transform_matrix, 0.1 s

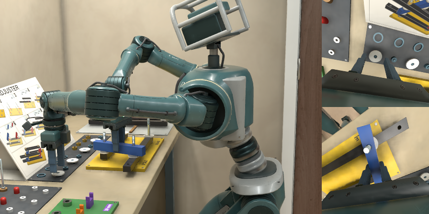R 339 97 65, 0 0 -100, 25 97 0, 25. L 499 240 40, 0 0 -100, 1 -100 0, 51. Base. Camera -96 1515 516, 19 -96 -21, -98 -19 -2
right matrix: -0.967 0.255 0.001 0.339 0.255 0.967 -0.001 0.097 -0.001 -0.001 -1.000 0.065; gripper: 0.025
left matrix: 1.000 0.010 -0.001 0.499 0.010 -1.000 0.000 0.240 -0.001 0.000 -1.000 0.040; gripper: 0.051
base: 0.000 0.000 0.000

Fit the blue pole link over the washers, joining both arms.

right matrix: -0.967 0.254 0.001 0.339 0.254 0.967 -0.001 0.097 -0.001 -0.001 -1.000 0.063; gripper: 0.012
